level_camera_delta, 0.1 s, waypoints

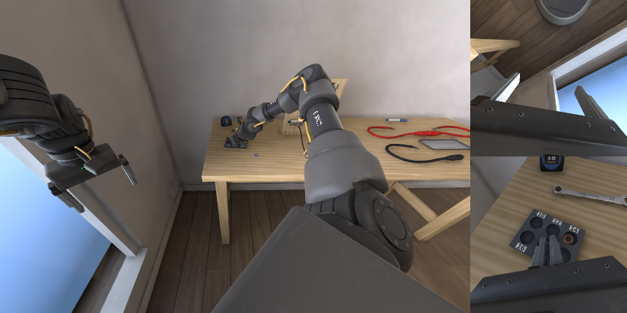R 11 494 762, -22 70 68, 87 -18 46, 6. L -329 327 259, 0 100 0, -70 0 -72, 110. Camera 519, 0 62 78, 100 0 0

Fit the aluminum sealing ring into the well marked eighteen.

R501481496500500500502 L500500499
